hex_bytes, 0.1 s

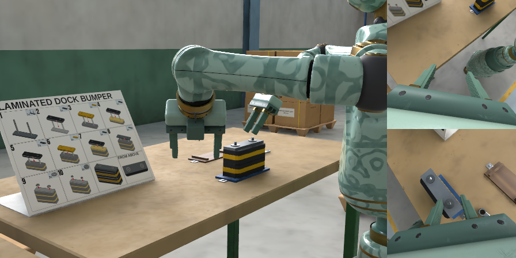R 187 266 1505, -50 83 -24, -38 3 92, 42. L 5 210 933, 0 82 57, 100 1 -2, 72. Base. Camera 403, 0 17 98, 100 0 0

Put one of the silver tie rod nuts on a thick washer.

7CF9058197F276894DA51800800800800800800577800800800
